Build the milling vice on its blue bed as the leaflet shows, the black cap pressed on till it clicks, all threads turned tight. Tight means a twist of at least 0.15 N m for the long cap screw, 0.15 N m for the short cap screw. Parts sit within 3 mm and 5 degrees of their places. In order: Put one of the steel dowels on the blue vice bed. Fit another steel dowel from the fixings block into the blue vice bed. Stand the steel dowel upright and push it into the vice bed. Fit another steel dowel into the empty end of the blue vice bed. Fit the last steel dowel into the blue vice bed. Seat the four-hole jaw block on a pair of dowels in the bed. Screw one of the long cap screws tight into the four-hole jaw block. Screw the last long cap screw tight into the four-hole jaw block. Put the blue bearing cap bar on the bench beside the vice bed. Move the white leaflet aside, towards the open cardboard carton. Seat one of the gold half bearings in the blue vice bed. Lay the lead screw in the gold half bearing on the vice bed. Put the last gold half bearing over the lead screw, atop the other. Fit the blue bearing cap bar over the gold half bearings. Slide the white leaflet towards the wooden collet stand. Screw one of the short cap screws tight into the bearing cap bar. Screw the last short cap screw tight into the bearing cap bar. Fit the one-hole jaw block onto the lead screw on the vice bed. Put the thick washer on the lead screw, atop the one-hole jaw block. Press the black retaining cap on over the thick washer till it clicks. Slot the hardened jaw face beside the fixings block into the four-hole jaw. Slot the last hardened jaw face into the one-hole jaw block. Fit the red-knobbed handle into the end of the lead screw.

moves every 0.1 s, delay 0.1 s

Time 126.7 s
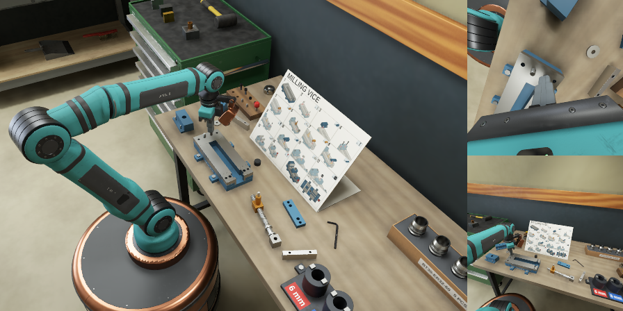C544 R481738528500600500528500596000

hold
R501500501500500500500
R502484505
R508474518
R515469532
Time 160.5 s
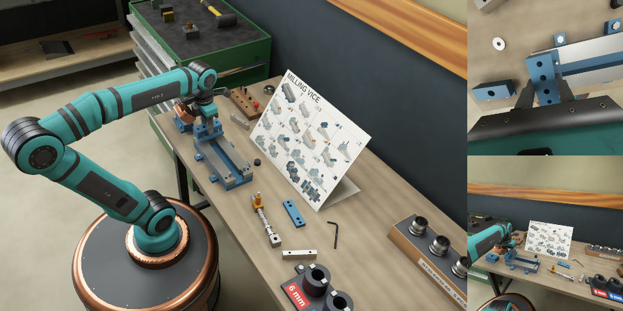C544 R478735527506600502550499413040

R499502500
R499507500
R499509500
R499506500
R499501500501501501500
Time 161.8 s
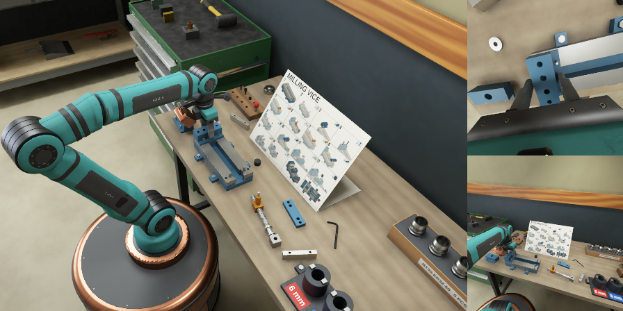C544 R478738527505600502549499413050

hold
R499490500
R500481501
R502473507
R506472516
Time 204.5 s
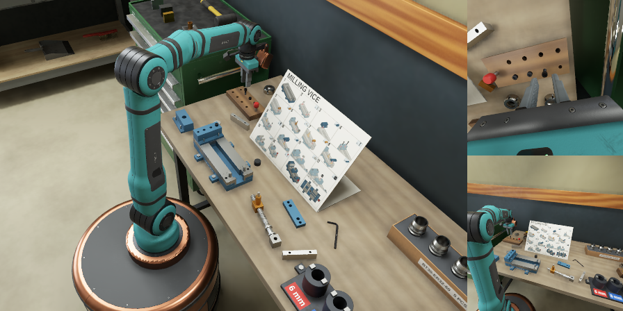C544 R515735602500600500452500588028

hold
R500505499
R499512499
R499518499
R499518499
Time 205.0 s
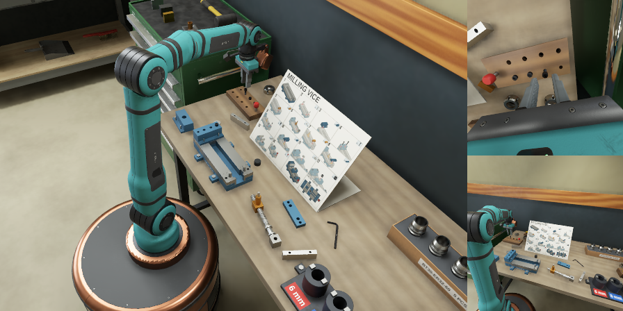C544 R516736602500600500452500588028

R500514498
R500509498
hold
hold
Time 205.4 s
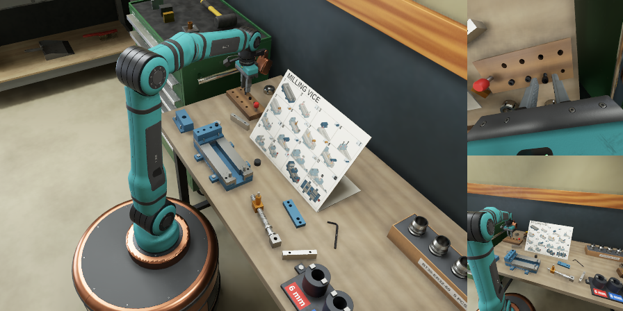C544 R516742601500600500452500588028

hold
R500499499500500500472
hold
hold
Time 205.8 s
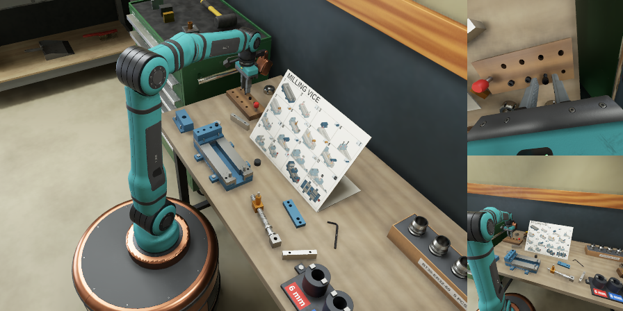C544 R516742601500600500452500588027

hold
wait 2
R499487499
R499474498500498500500
R497454493500489500500
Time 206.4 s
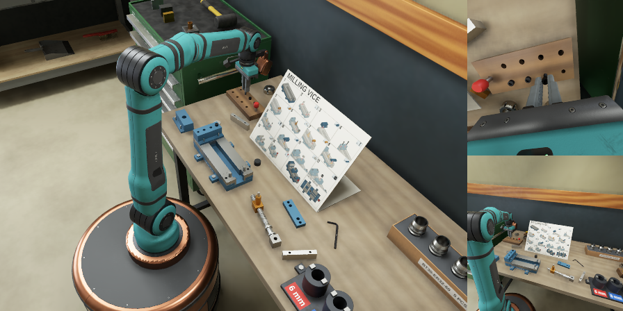C544 R516742601500600500452500588012

R493441486500477500500
R484438470500461500500
R475444455500448500500
R468456442500440500500
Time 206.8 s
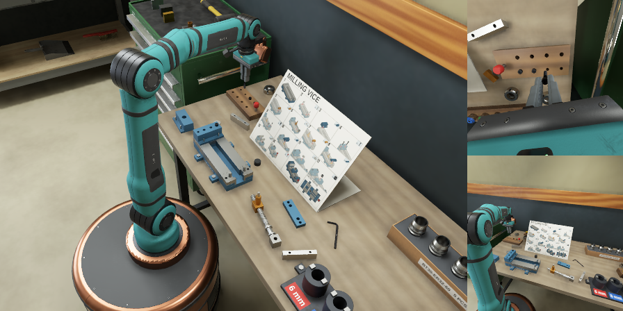C544 R514725598500600500434500575012

R464467437500436500500
R463478435500434500500
R463484435499433501500
R464488434499433501500
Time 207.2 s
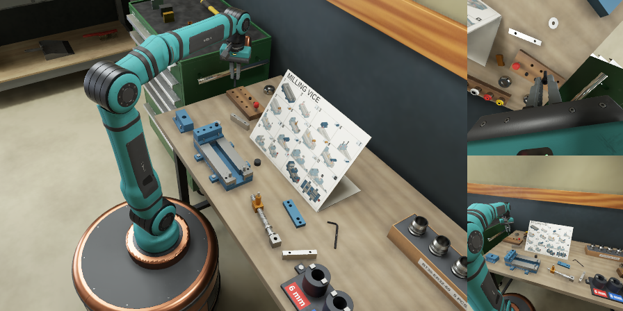C544 R502713578500600500401500514012

R464491434499433501500
R463494433500433500500
R462496433500433500500
R462499432500434500500
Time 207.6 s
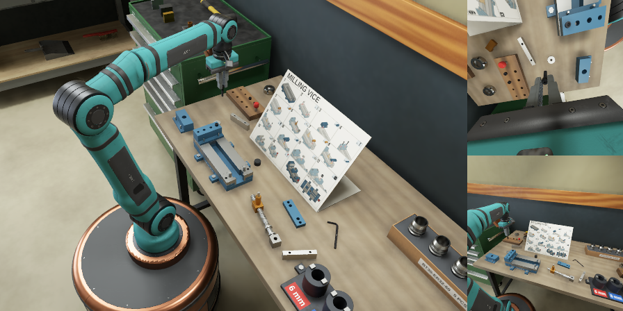C544 R490710557500600500420500440012

R462502432499436500500
R462507434499439500500
R464512438499444500500
R473518452499456500500
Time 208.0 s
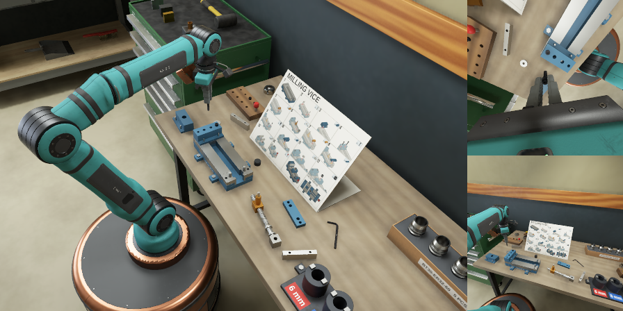C544 R477710534500600501481501402012

R483521469499471500500
R492517486499485500500
R497510495
hold
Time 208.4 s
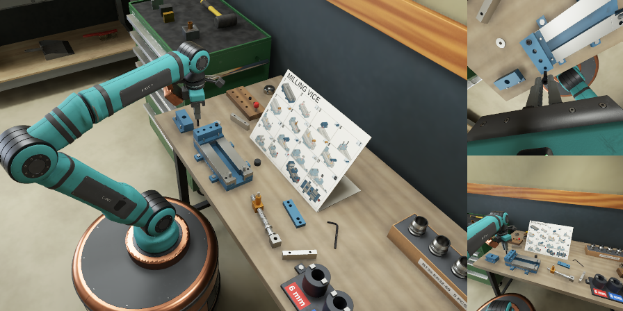C544 R470717522500600500522500402012

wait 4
R500500501
R500500502
hold
hold
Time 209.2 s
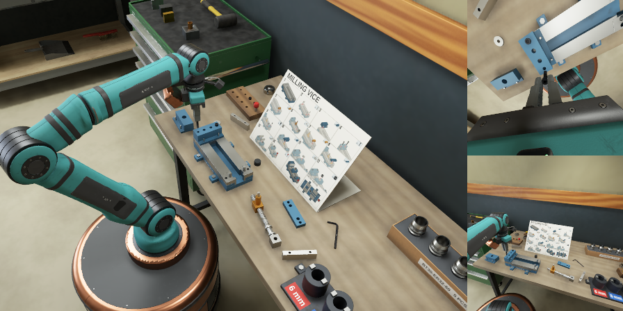C544 R470718522500600500523500403012

hold
R500504500
R500508501501500500500
R500512501
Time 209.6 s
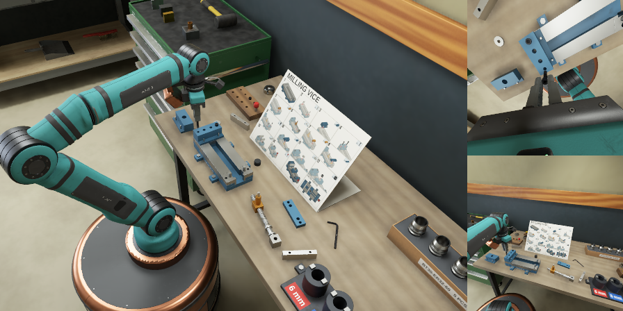C544 R470718522500600500523500403012

R500512501
R500511500
R500510500
R500511500
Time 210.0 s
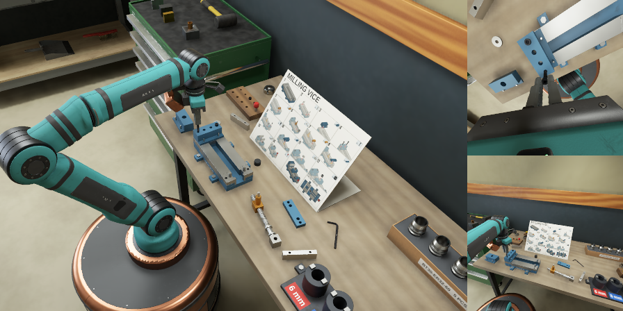C544 R470722522500600501523501403012

R500513500
R500514500
R500514500
R499514500
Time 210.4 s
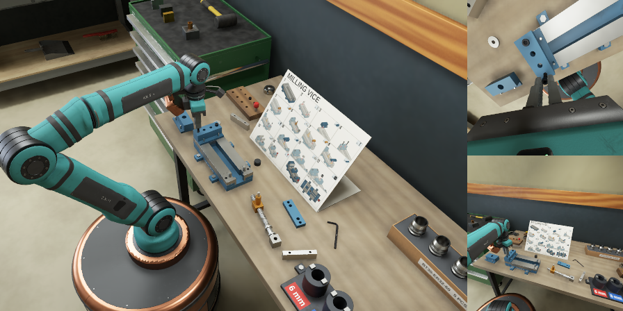C544 R470727522500600501523501403012

R499514500
R500512500
R500509500
R500505500
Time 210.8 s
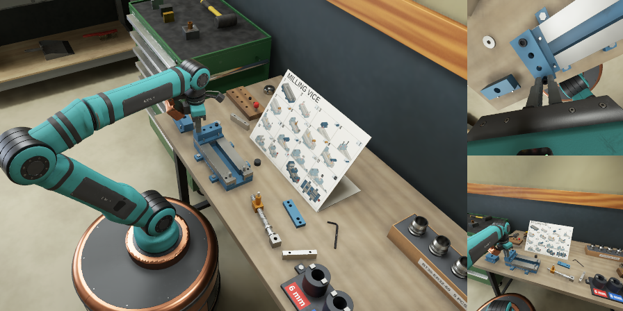C544 R470732522500600501523501403012

hold
hold
R500501501500503500500
R500501501500510500500
R500501501500529500500
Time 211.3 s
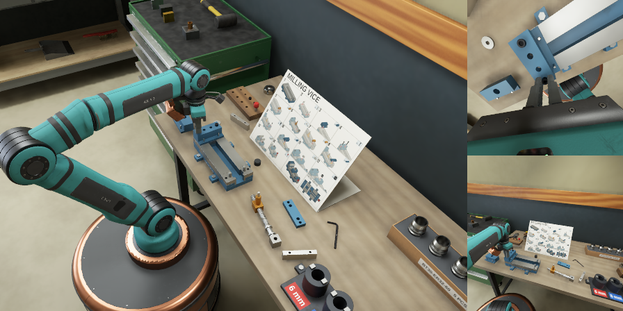C544 R470732522500600501522501402012

R500501501500549500500
R500501501500563500500
R500501501500569500500
R500501501500571500500
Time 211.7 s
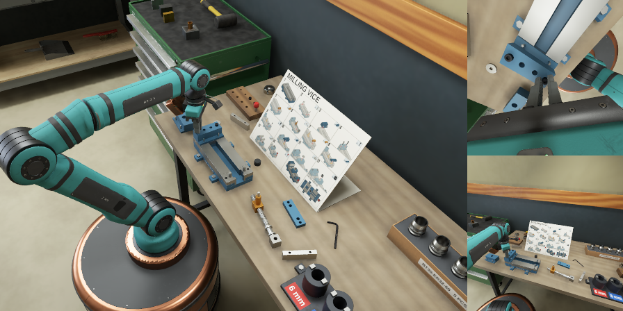C544 R470732522501600500469500405012

R500501501501572500500
R500501501501572500500
R500501501500572499500
R500501501500572500500
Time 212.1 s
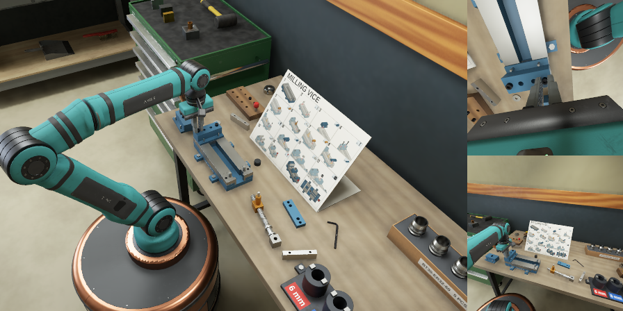C544 R470732522500600500409500458012

R500501501500572499500
R500501501500572499500
R500501501500572499500
R500501501500572500500
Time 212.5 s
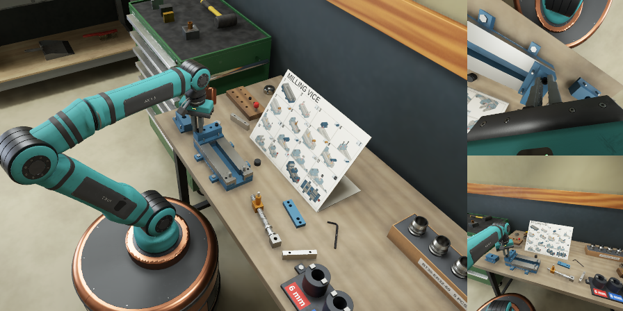C544 R470732522500600499407501538012

R500501501500572500500
R499500501500572499500
R499500501500572499500
R499500501500572500500
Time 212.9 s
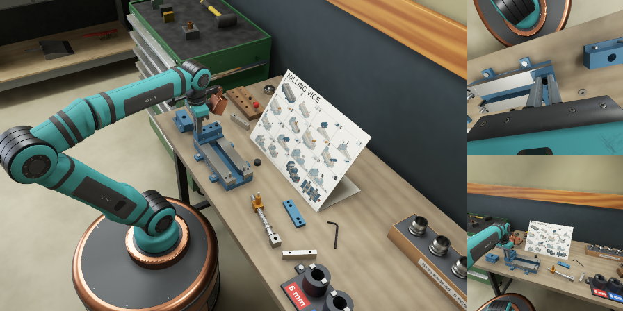C544 R470732522500600499465501594012

R499500501500572500500
R499500501500572500500
R499500501500572500500
R499500501500572500500
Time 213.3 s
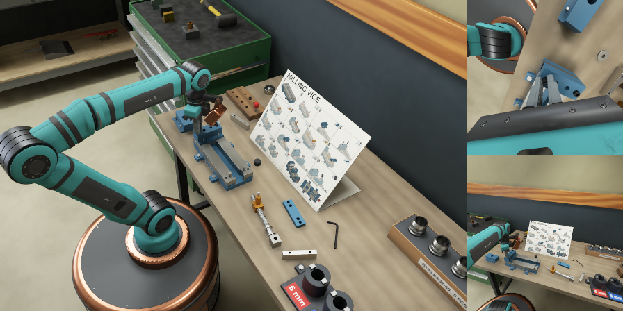C544 R470732522500600500554500584012

R499500501500572500500
R500500501500572500500
R500500501500572500500
R500500501501571500500
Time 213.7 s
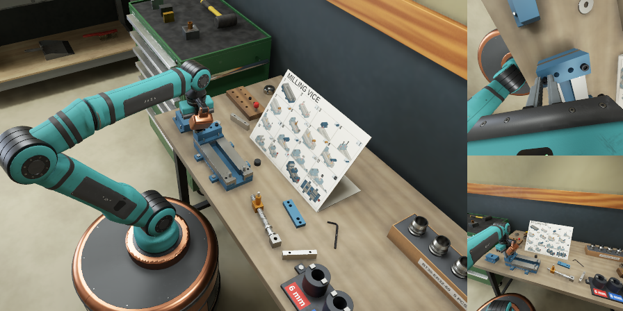C544 R470732522500600500596500528012

R500500501501554500500
hold
R500500501500513500500
hold
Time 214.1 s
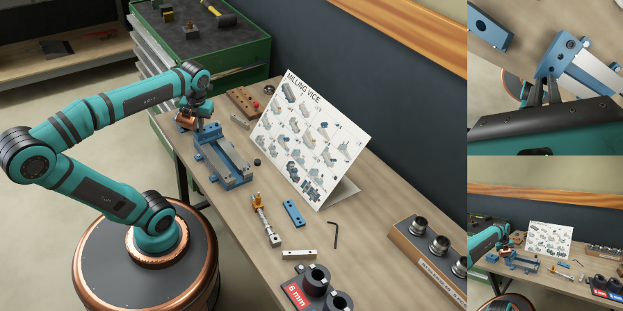C544 R470732522500600501596500473012

hold
hold
R500499501500496500510
R500499501500490500507
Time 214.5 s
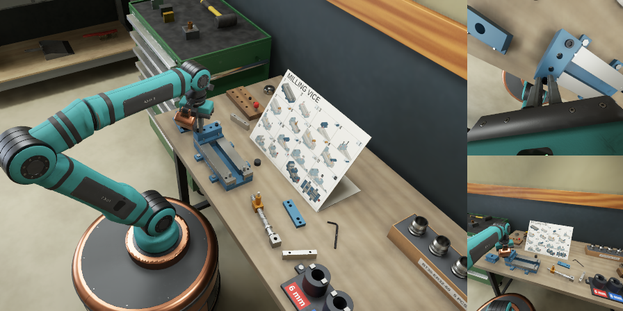C544 R470732522500600500596500471012

R500499501500471500500
R499499500500452500500
R499498500500437500500
R499498500500431500500
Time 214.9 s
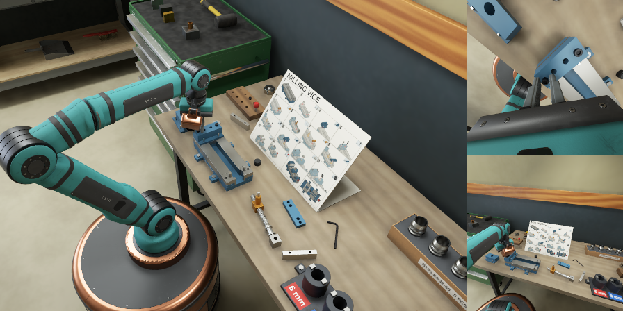C544 R470732522500600500600500506019

R500498500500429500500
R500498500500428500500
R500498500500428500500
R500498500500428500500
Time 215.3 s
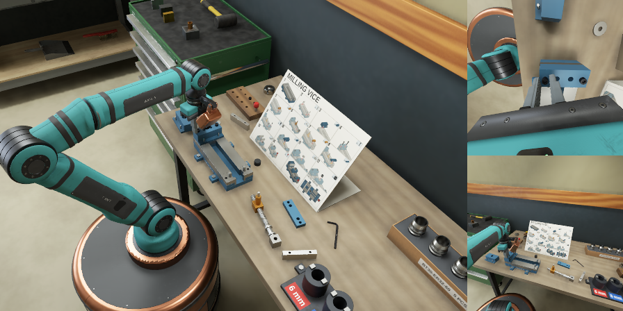C544 R470732522499600500564501577019

R500498500500429500500
R500499500500429500500
R500499500500429500500
R500499500500429500500
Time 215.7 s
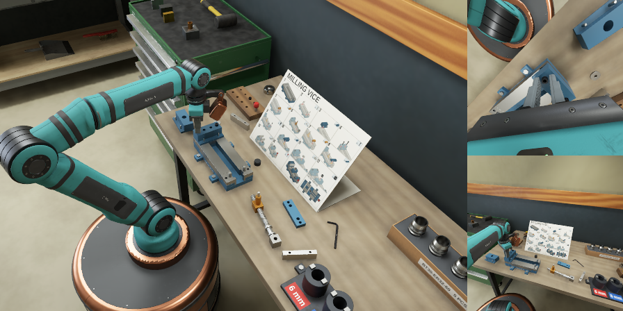C544 R470731522500600499487501599019

R500499500500429500500
R500499500500428500500
R500500500500428500500
R500500500500428500500
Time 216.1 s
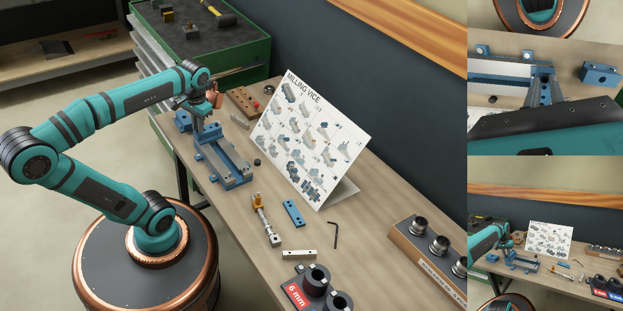C544 R470731522501600499419501558019

R500500500500429500500
R500499500500429500500
R500499500500429501500
R500499500500429501500
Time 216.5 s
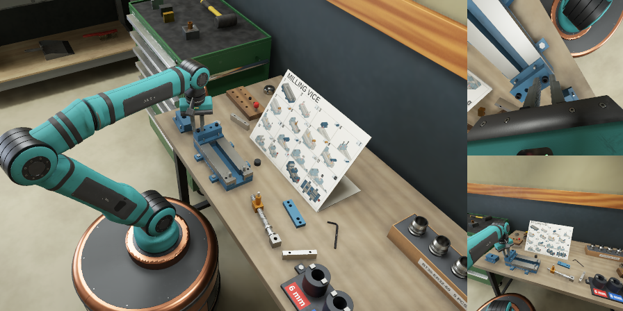C544 R470731522501600500402501480019

R500500500500429501500
R500500500500429500500
R499500500500428500500
R499499501500428500500
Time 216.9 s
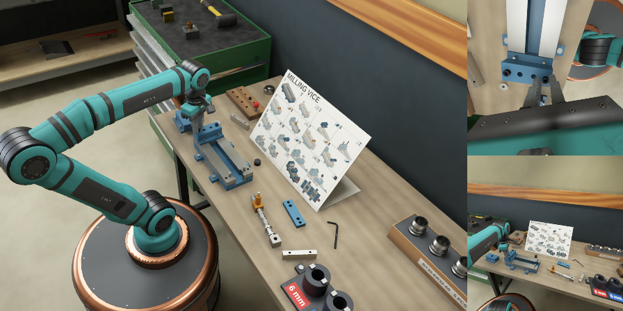C544 R470731522501600500448501415019

R499499501500430500500
R500499501500447500500
hold
R500499500500488500500
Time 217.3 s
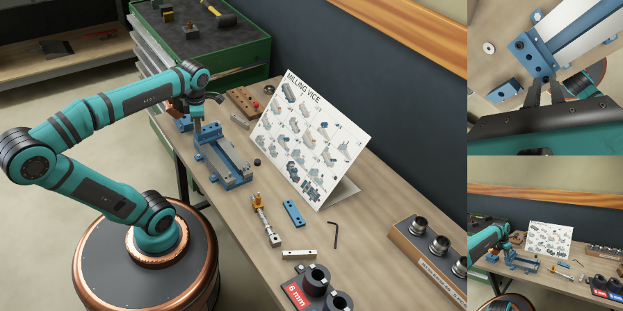C544 R470731522500600501518501402019

hold
hold
hold
R500500500500504500482
R500500500500510500500
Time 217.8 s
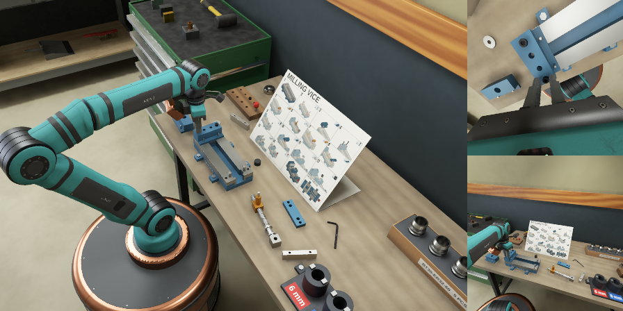C544 R470731522500600501524501403019

R500500500500529500500
R500500501500548500500
R500500501500563500500
R500500501500570500500
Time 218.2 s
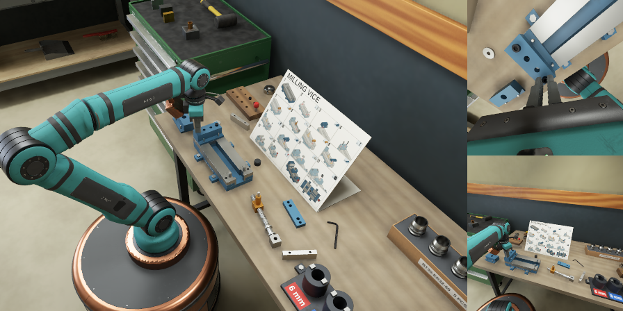C544 R470731522501600501497501400011

R500500501500572500500
R500500501500572500500
R500500501500572500500
R500500501501572500500
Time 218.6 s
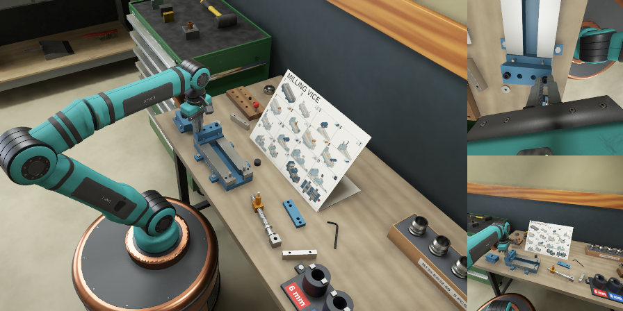C544 R470731522501600500426500432011

R500500501501572499500
R500500501500572499500
R500500501500572499500
R500500501500572499500
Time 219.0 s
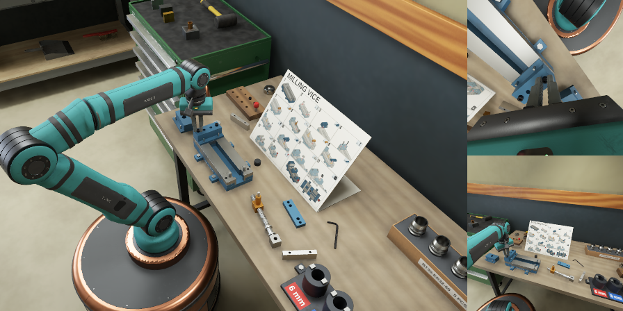C544 R470731522500600499400500508011

R500500501500572499500
R500500501500572499500
R500500501500572500500
R500500501500572500500
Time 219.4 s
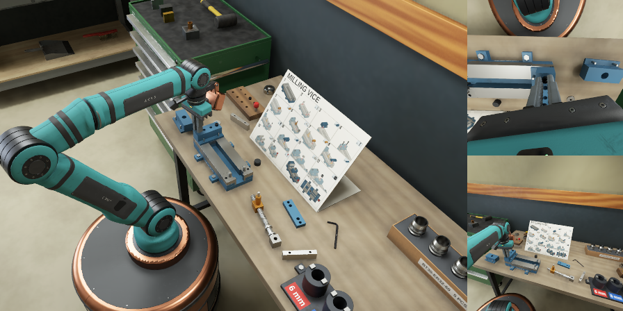C544 R470731522500600499438501579011

R500500501500572500500
R500500501500571500500
R500500501500571500500
R500500501500572500500
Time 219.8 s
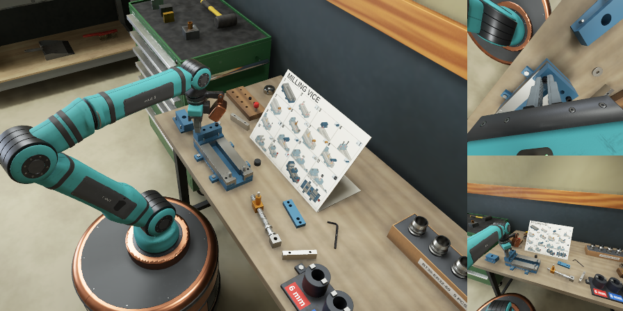C544 R470731522499600500516500599011

R500500501500572500500
R500500501500572500500
R500500501500572500500
R500500501500572500500
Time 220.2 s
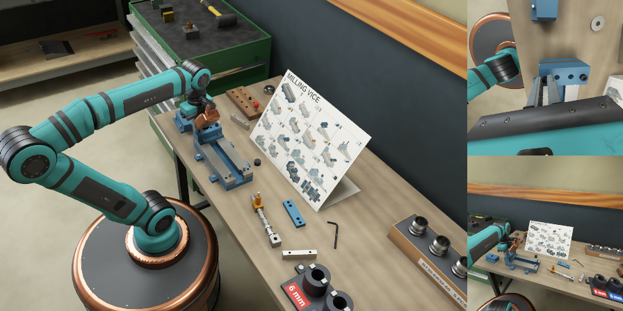C544 R470731522499600500583500556011

R500500501500570500500
R500500501500553500500
R500500501500531500500
hold
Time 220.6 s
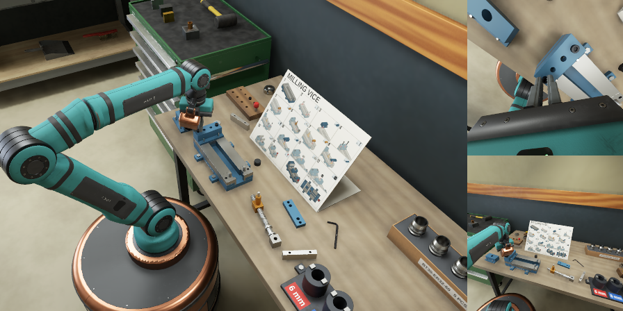C544 R470731522500600501598500481011

hold
hold
hold
R499500501500497500510
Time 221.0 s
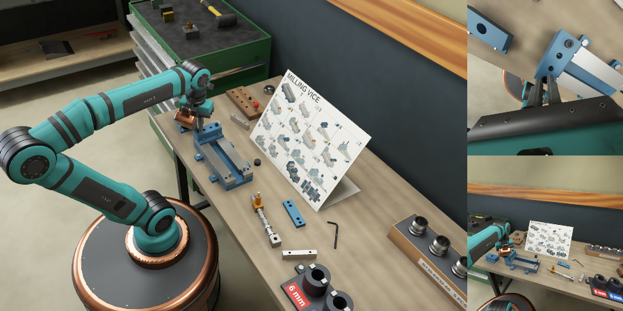C544 R470731522500600501596500471011

R499500501500490500508
R500499500500471500500
R500499500500451500500
R500499500500437500500
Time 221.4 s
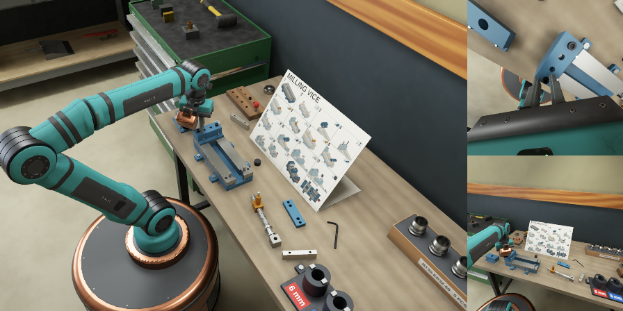C544 R470732522500600501598500482019

R500500500500431500500
R500500500500429500500
R500499500500429500500
R500499500500429500500
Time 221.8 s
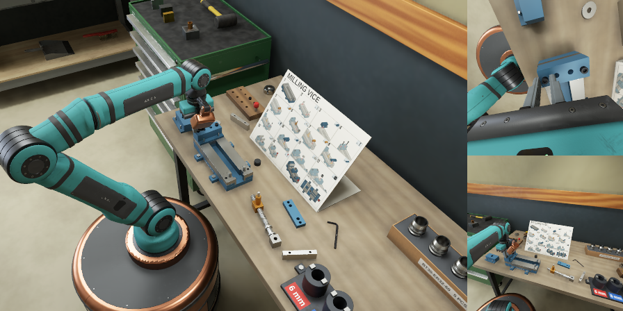C544 R470732522499600500584501554019

R500499500500429500500
R500500500500428500500
R500500500500428500500
R499500500500428500500
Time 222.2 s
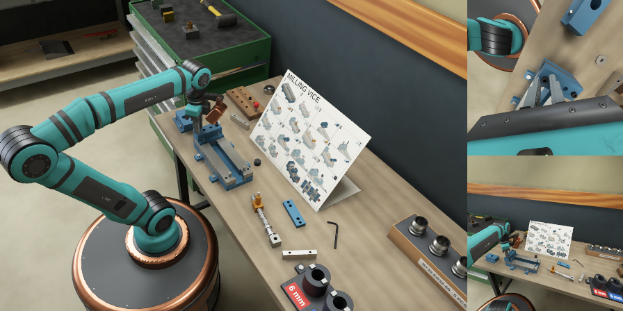C544 R470732522499600499518501598019

R499499500500429500500
R500499500501429500500
R500499500501429500500
R500499500500429500500
